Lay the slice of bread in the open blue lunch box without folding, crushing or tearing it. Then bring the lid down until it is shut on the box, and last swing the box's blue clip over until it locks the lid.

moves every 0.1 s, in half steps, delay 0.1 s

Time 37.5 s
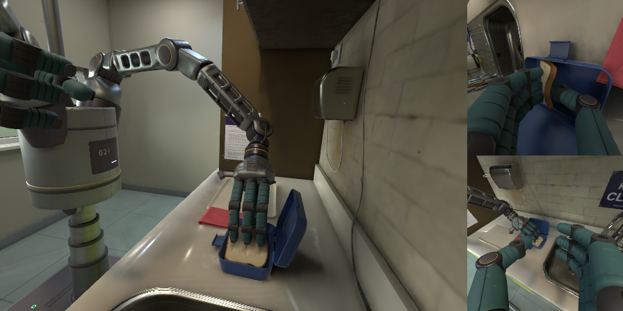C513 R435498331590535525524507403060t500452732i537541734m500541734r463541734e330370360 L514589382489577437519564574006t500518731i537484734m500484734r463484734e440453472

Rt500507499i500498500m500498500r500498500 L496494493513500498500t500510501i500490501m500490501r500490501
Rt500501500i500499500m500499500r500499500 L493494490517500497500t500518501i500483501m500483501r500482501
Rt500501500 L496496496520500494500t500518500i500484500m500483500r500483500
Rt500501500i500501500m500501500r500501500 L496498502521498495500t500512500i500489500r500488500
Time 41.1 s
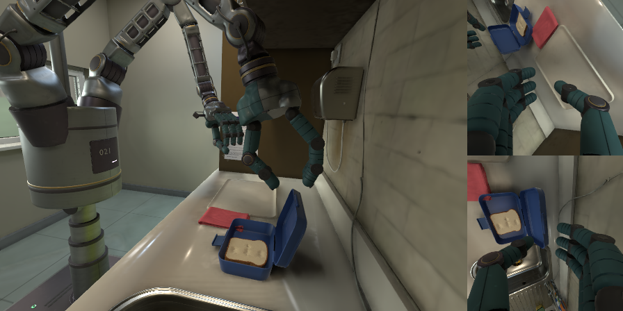C513 R537541373535593490589464473055t500457732i537540734m500540734r463540734e416398415 L495544495540574446457567560045t500538732i537465734m500465734r463465734e421375534

R543526527501488501500 L495494514
R523510513
R504502504500498497500
R496496499 L497496497
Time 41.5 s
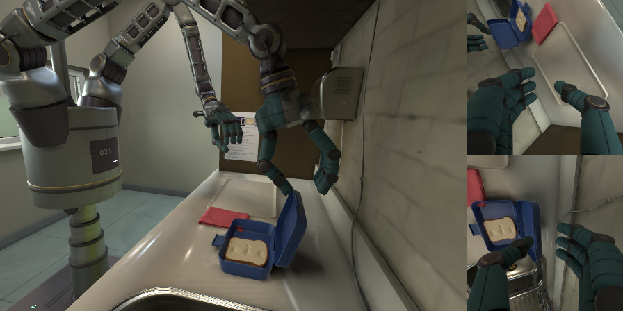C513 R546546378532594492592467479055t500457732i537540734m500540734r463540734e423410416 L494544498541574447454567558045t500538732i537465734m500465734r463465734e420374537

hold
L499498499
hold
hold
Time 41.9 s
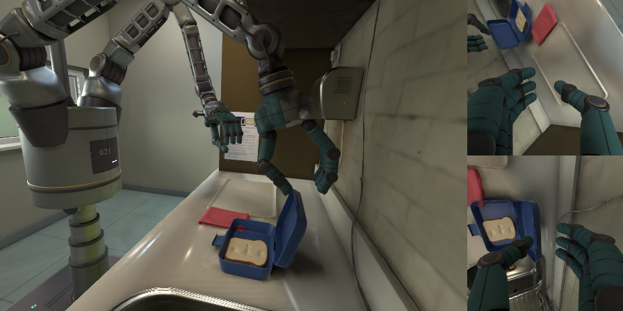C513 R546546378533594492592466479055t500457732i537540734m500540734r463540734e423410416 L494544498541574447454567558045t500538732i537465734m500465734r463465734e420374537

R496498496 L497498497
R496498496 L498498496
R496498496
hold
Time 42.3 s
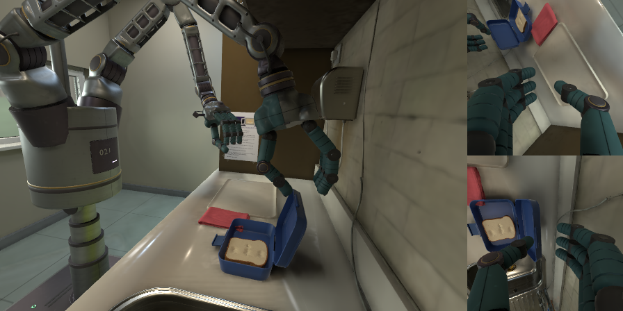C513 R546546377533594492592466479055t500457732i537540734m500540734r463540734e423410415 L494544497541574447454567558045t500538732i537465734m500465734r463465734e420374537

hold
R497500500
R493514493
R488532489501498501500
R483550492
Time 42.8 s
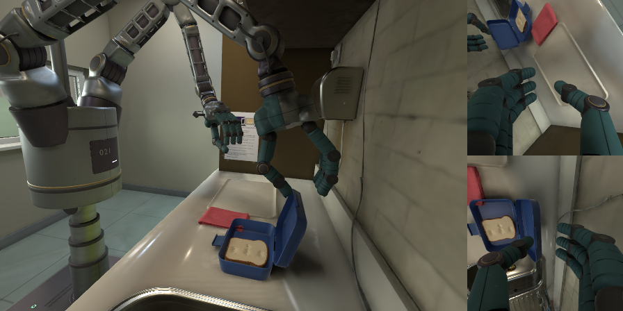C513 R545547377533594492592466479055t500457732i537540734m500540734r463540734e423411415 L494544498541574447454567558045t500538732i537465734m500465734r463465734e420374537

R479558499500500503500
R469552504500500506500
R459538508502500507500
R447512510502500507500
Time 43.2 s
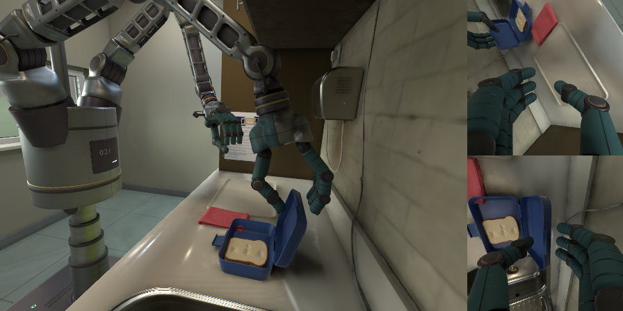C513 R541559376530595493593469479055t500457732i537540734m500540734r463540734e425416413 L494544497541574447454567558045t500538732i537465734m500465734r463465734e420374537

R435488513502500507500
R430476516
R428482515500500500500
R428502515498500487500
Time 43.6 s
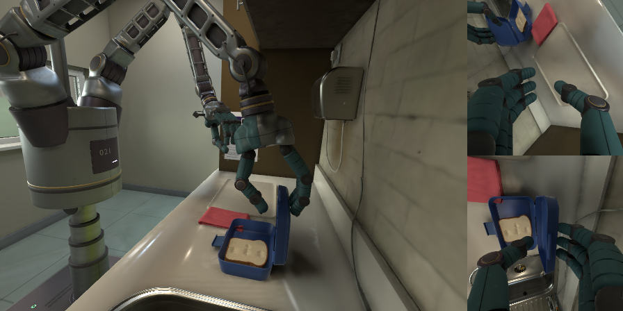C513 R529560379527596494594472479056t500457732i537540734m500540734r463540734e421407413 L494544497541574447454567558045t500538732i537465734m500465734r463465734e420374537

R430518513495502476500
R430532513493502469500
R434540512493500469500
R441546510495498470500
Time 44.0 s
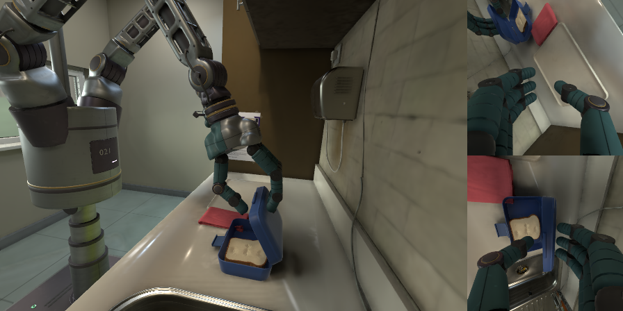C513 R515563382543590490588456480055t500457732i537540734m500540734r463541734e413395409 L494544498541574447454567558045t500538732i537465734m500465734r463465734e420374537

R451548509496500475500
R462544508500500483500e502544436
R468540508500500492500e507542455
R475532504e508534469
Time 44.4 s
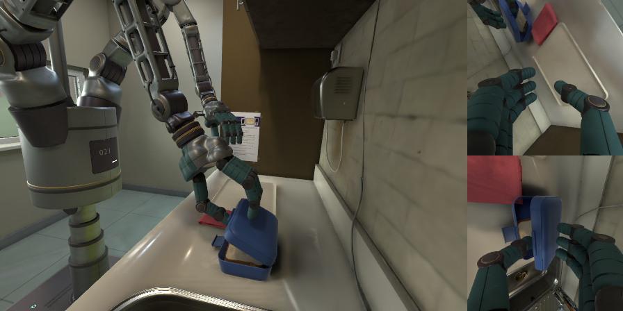C513 R505573384559580486578439482056t500457732i537540734m500540734r463540734e411400396 L494544497541574447454567558045t500538732i537465734m500465734r463465734e420374537

R477528503501498501500e511526486
R482524502503498506500
R483518503503500508500
R483504503503500514500t500501500
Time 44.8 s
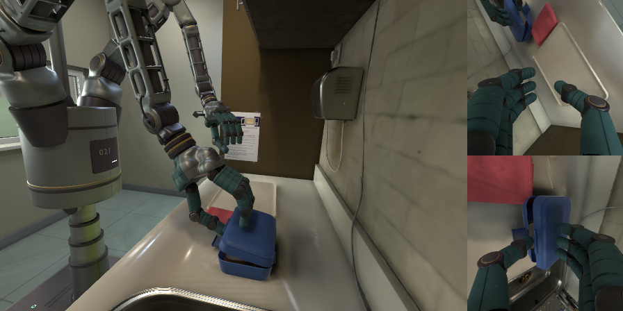C513 R501579385559579486577439483056t500456732i537540734m500540734r463540734e412405392 L494544497541574447454567558045t500538732i537465734m500465734r463465734e420374536

R480490506505500518500
R489474503505500524500
R500468500505500527500
R516464498506500528500
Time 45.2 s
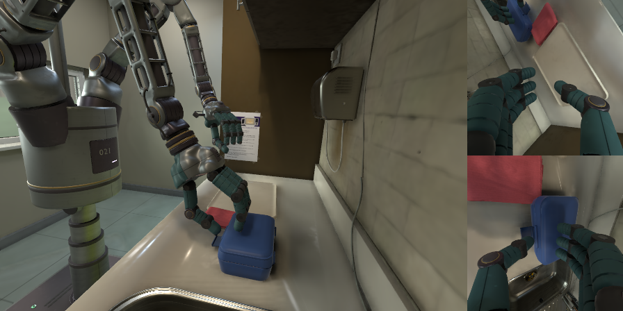C513 R497579386550586489584449481055t500457732i537540734m500540734r463540734e412401397 L494544497541574447454567558045t500538732i537465734m500465734r463465734e420374537

R527466495505500530500
R538474492505500530500
R546486492505500530500
R548496490504502525500
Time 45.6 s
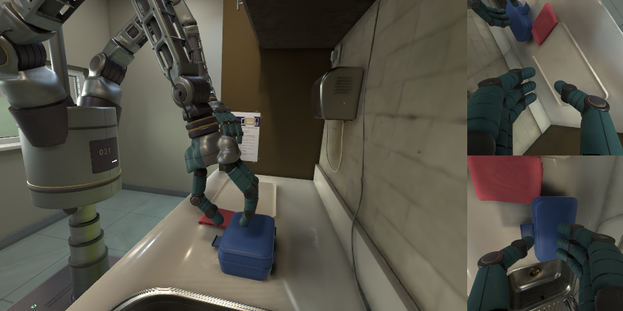C513 R502574385531595494593469479055t500457732i537540734m500540734r463540734e415398409 L494544497541574447454567558045t500538732i537465734m500465734r463465734e420374536

R544500492502502521500
R525500496500500511500
hold
hold
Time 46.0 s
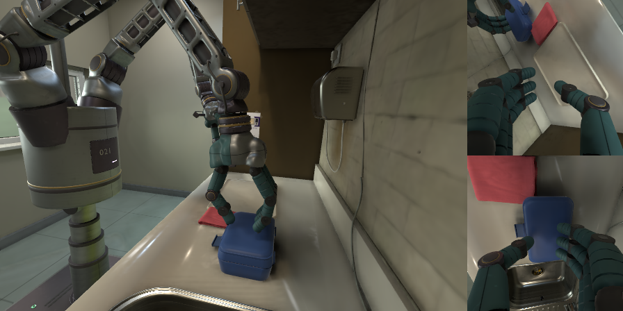C513 R510574383514599497597486478055t500457732i537540734m500540734r463540734e423409415 L495544497541574447454567558045t500538732i537465734m500465734r463465734e420374537

hold
hold
hold
R500496500
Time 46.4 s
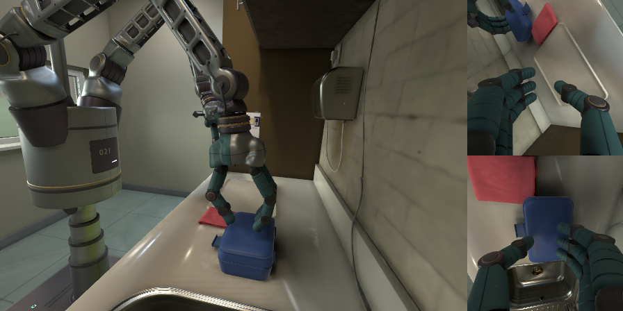C513 R510574383515599497596484478055t500457732i537540734m500540734r463540734e422409415 L494544498541574447454567558045t500538732i537465734m500465734r463465734e420374537

hold
hold
hold
R499496499
hold
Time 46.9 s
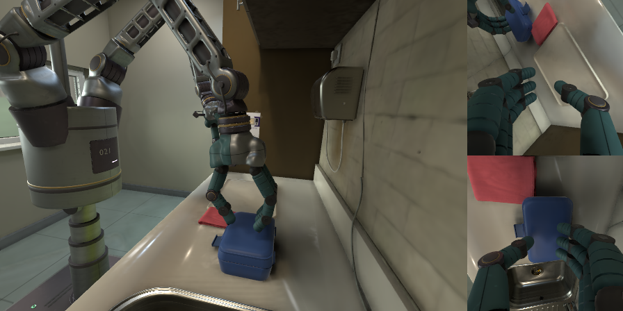C513 R510574383515599497596484478055t500457732i537540734m500540734r463540734e422409415 L494544497541574447454567558045t500538732i537465734m500465734r463465734e420374537

Rt500494500i500505500m500505500r500505500
Rt500489500i500511500m500511500r500511500
Rt500483500i500516500m500516500r500516500
Rt500481500i500518500m500518500r500518500
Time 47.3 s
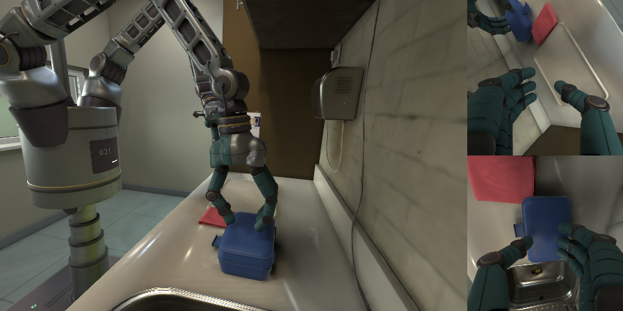C513 R510574383515599497596484478063t500453732i537545734m500545734r463545734e422409415 L494544497541574447454567558045t500538732i537465734m500465734r463465734e420374537

Rt500480500i500519500m500519500r500519500
Rt500480500i500519500m500519500r500519500
Rt500480500i500519500m500519500r500519500
Rt500480500i500518500m500518500r500518500
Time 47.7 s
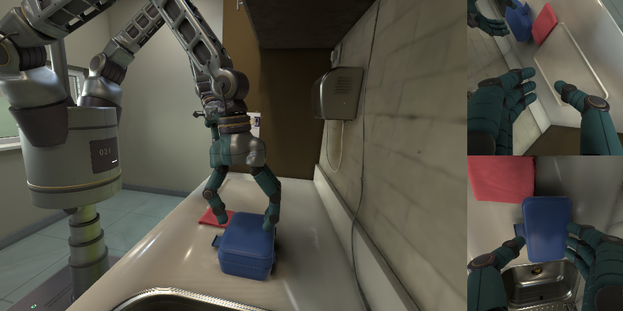C513 R510574383515599497596484478106t500432732i537567735m500567735r463567735e422409415 L494544497541574447454567558045t500538732i537465734m500465734r463465734e420374537

Rt500480500i500518500m500518500r500518500
Rt500483500i500518500m500518500r500518500
Rt500482500i500518500m500518500r500518500
Rt500484500i500515500m500515500r500515500
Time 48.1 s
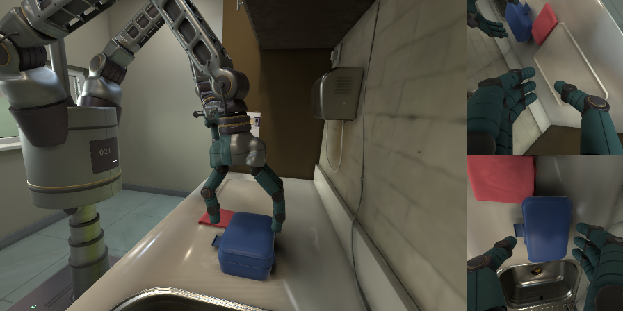C513 R510574383515599497596484478151t500409732i537589735m500589735r463589735e422409415 L494544497541574447454567558045t500538732i537465734m500465734r463465734e420374537

R497502500t500478499i500512500m500512500r500512500
R494510497500502500500t500484501i500510501m500510501r500510501
R496524496500504500500t500488500i500509500m500509500r500509500
R496534496i500509500m500509500r500509500
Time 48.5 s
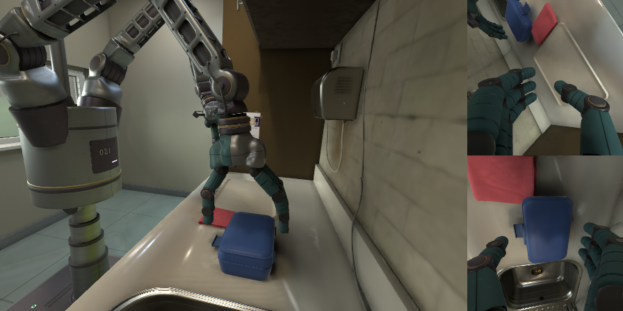C513 R510575383515599497596484478191t500387732i537607735m500607735r463607735e423409415 L494544498541574447454567558045t500538732i537465734m500465734r463465734e420374537

R496544499t500496499i500507499m500507499r500507499
R497546500
R497542500
R497532500
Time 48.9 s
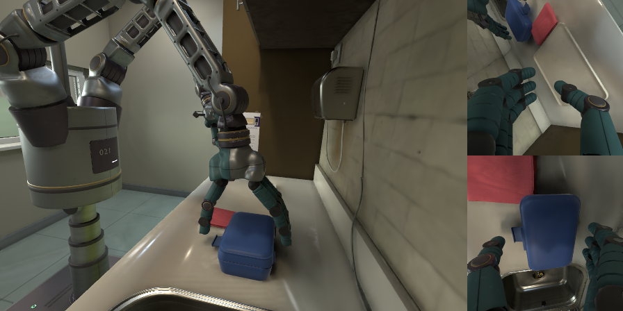C513 R510584383515599496596485477202t500381732i537616735m500616735r463616735e425416414 L494544497541574447454567558045t500538732i537465734m500465734r463465734e420374537

R497520500
hold
hold
hold
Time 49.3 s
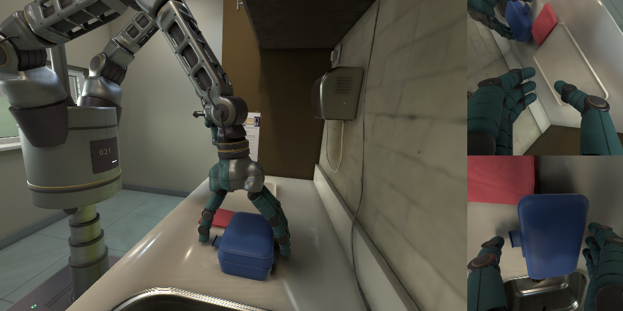C513 R510590383515599496596485477202t500380732i537616735m500616735r463616735e427420413 L494544497541574447454567558045t500538732i537465734m500465734r463465734e420374537

hold
hold
R497496500
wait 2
R497496500
hold
Rt500504500i500497500m500497500r500497500
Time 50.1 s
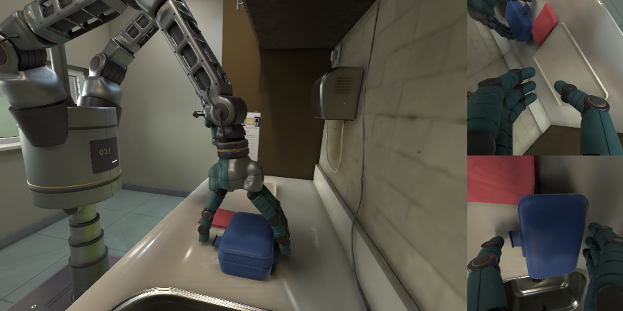C513 R510589383515599496596484477202t500380732i537616735m500616735r463616735e427419413 L494544497541574447454567558045t500538732i537465734m500465734r463465734e420374537

R499500501500502500500t500506500i500495500m500495500r500495500
R499504504
R499508504t500504500i500496500m500496500r500496500
R500508503t500504500i500496500m500496500r500496500
R499508501
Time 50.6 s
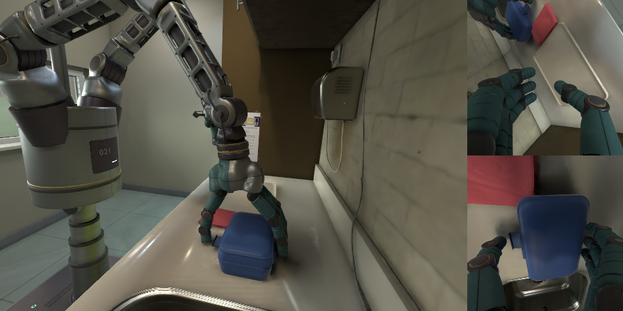C513 R510591383515599496596485476196t500386732i537611735m500611735r463611735e427421414 L494544497541574447454567558045t500538732i537465734m500465734r463465734e420374537

R497506500t500501501i500499500m500499500r500499500
R496506499t500507502i500497501m500497501r500497501
R497496500t500512504i500494502m500494502r500494502
Rt500512503
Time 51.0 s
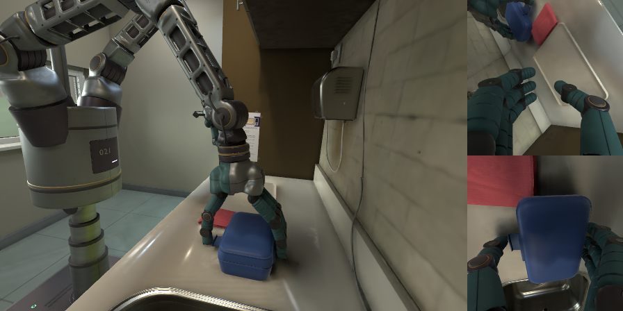C513 R510592383514599496596485476189t500390733i537608735m500608735r463608735e428422414 L494544498541574447454567558045t500538732i537465734m500465734r463465734e420374537

Rt500510502i500495501m500495501r500495501
Rt500507501i500497500m500497500r500497500
Ri500498500m500498500r500498500
Rt500506501i500498500m500498500r500497500
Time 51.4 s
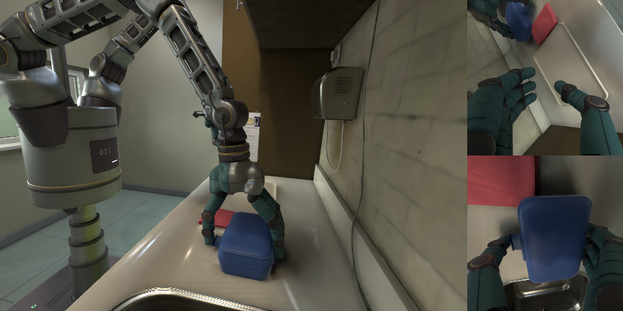C513 R510592383514599496596486476174t500399735i537601737m500601737r463601737e428422414 L494544498541574447454567558045t500538732i537465734m500465734r463465734e420374537

Rt500493497i500503498m500503498r500506498
Ri500497498m500506498
R499496499i500493498
Ri500491499
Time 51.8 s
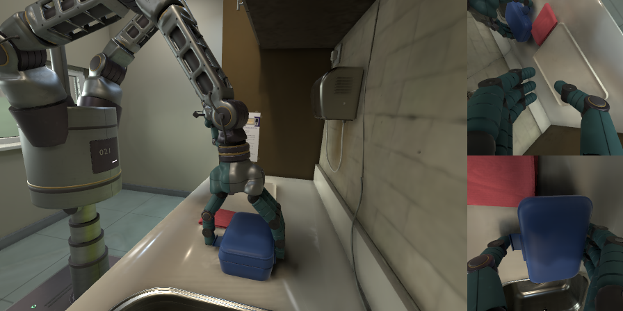C513 R510592383514599496596485476179t500396733i537601735m500603735r463605735e428422414 L494544498541574447454567558045t500538732i537465734m500465734r463465734e420374537

Rt500503500i500502500m500499500r500499500
Rt500507501i500503501m500497501r500498501
Rt500510502i500502501m500496501r500496501
Rt500510502i500498501m500496501r500496501
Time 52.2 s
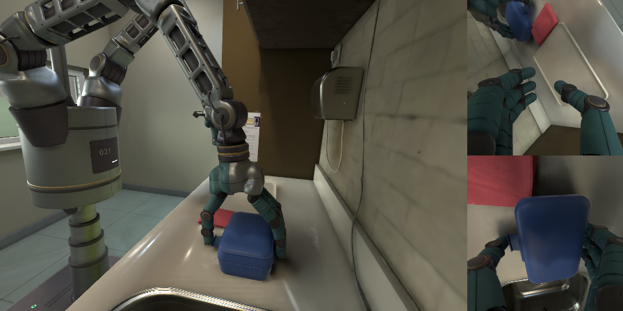C513 R510592383515599496596484476182t500395732i537598735m500605735r463606735e427422414 L494544497541574447454567558045t500538732i537465734m500465734r463465734e420374537

hold
Ri500497500
Ri500495500
Rr500498500
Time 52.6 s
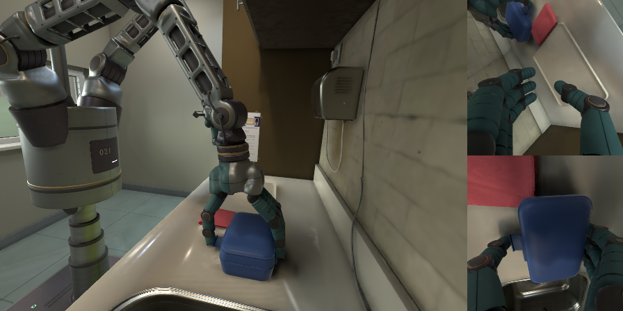C513 R510592383515599496596484476173t500400733i537599735m500602736r463603736e427421414 L494544497541574447454567558045t500538732i537465734m500465734r463465734e420374537

Rt500505500m500498500
R499494499500500503500i500494501r500497500
R499492499500500506500m500498500
R501488499503502508500t500506501i500493501m500498500
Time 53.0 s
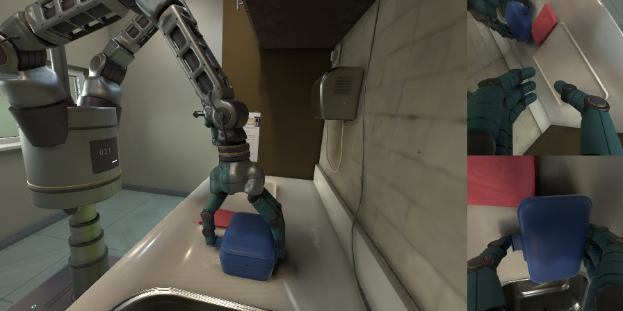C513 R510592383514599496596486476172t500400733i537598735m500601736r463602735e428422414 L494544497541574447454567558045t500538732i537465734m500465734r463465734e420374537

R501486499503502511500t500507501
R503486497503500511500
R503486500503498511500
R501488499502500510500
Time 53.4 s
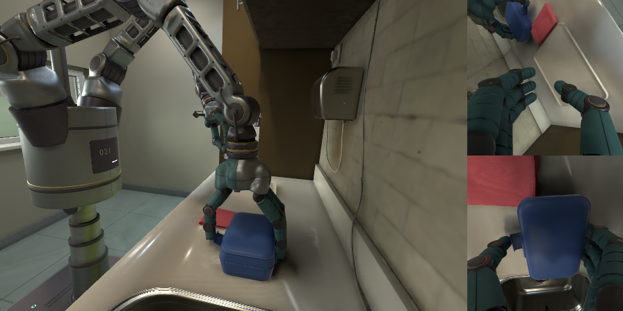C513 R510590383505600499597494475171t500400733i537597735m500600735r463602735e429425415 L494544497541574447454567558045t500538732i537465734m500465734r463465734e420374537

R501488499502500510500
R503488500503500508500t500506501i500494501m500498500r500497501
R501490499503500508500
R501490499502500507500m500498500
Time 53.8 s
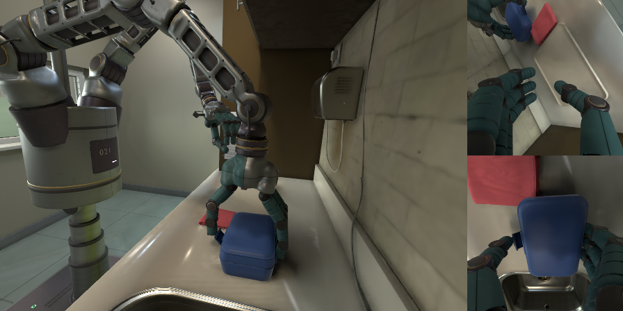C513 R511588383497600501597503475167t500403733i537596735m500599735r463600735e430430414 L494544498541574447454567558045t500538732i537465734m500465734r463465734e420374537

R501490499502500504500i500494501r500498500
R500492500502500504500t500504500m500498500
R500494500r500498500
R499496499501500501500t500503500i500496500m500498500
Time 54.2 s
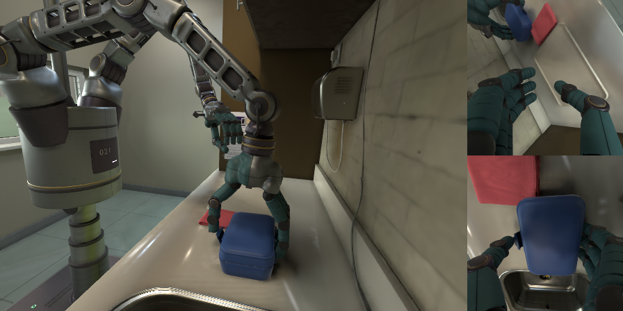C513 R512587383492600502597508475162t500406733i537593735m500597735r463598736e431435414 L494544498541574447454567558045t500538732i537465734m500465734r463465734e420374537

R499496499t500503500i500495500m500498500r500498500
hold
Rt500503500i500495500m500498500r500498500
Rt500504500m500498500r500498500
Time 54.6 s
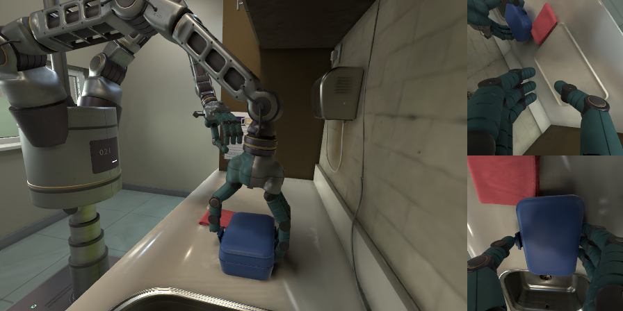C513 R512586383492600502597509475159t500408733i537592735m500595735r463597736e432436413 L494544497541574447454567558045t500538732i537465734m500465734r463465734e420374537

hold
R497496500t500501500i500498500m500499500r500499500
R499494499t500499500i500501500m500501500r500501500
R497494500t500498500i500502500m500502500r500502500
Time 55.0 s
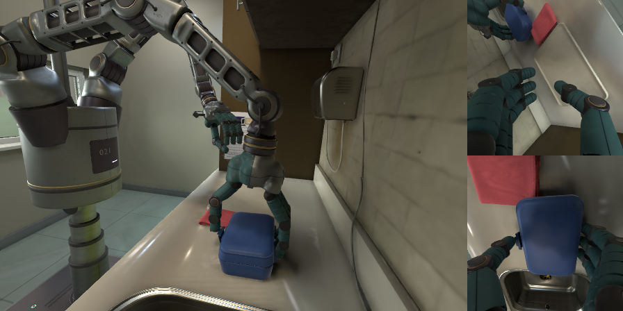C513 R512586383492600502597509475157t500409733i537591735m500594735r463596736e432436413 L494544497541574447454567558045t500538732i537465734m500465734r463465734e420374537

R496492502t500497500i500503500m500503500r500503500
R493492502t500496500i500503500m500504500r500503500
R493494502499502499500t500496500i500503500m500504500r500504500
R492500500498502493500t500492500i500507500m500504500r500506500
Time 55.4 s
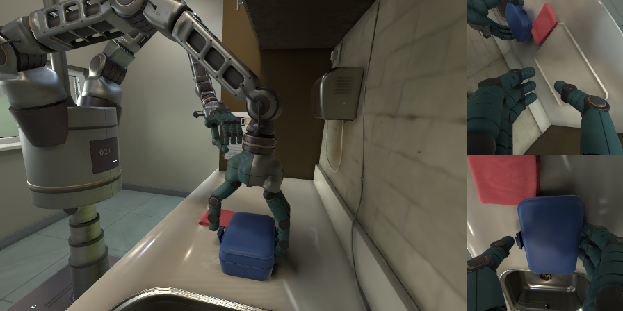C513 R511586383492600502597508475164t500406733i537595735m500597735r463599736e431435413 L494544497541574447454567558045t500538732i537465734m500465734r463465734e420374537

R490508502497500486500t500492499i500507500r500505499
R490510502497500486500t500493499i500505500m500502499
R493508502497500489500r500499499
R499502501r500498500
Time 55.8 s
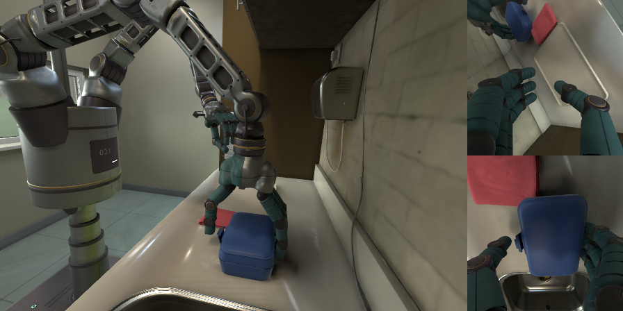C513 R510588383500600500597500474174t500398732i537601735m500601735r463604735e430429414 L494544497541574447454567558045t500538732i537465734m500465734r463465734e420374537

Rt500498500r500498500
R499496501500500500500
Rt500499500
Rt500501500m500499500
